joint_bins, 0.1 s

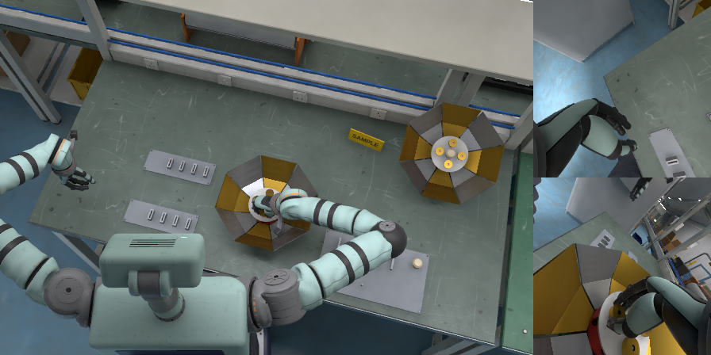R joints 50 73 -76 121 67 -37 23, 374 -191 111, 0 -1 -100, 56 83 -1, 18, tips 13 24 104, 20 54 105, 5 55 105. L joints 96 80 -111 104 -97 78 -70, 429 321 216, -1 -60 -80, 15 -80 59, 16, tips 13 -25 105, 20 -54 105, 6 -54 106. Torso joints 335. Base. Camera -234 -222 1718, 41 1 -91, 0 -100 -1

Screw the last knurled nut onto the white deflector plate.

112 119 144 136 106 89 188 9 128 128 128 128 128 128 128 128 128 127 128 128 128 128 127 128 53 128 128 128 128 128 128 128 128 128 129 128 128 128
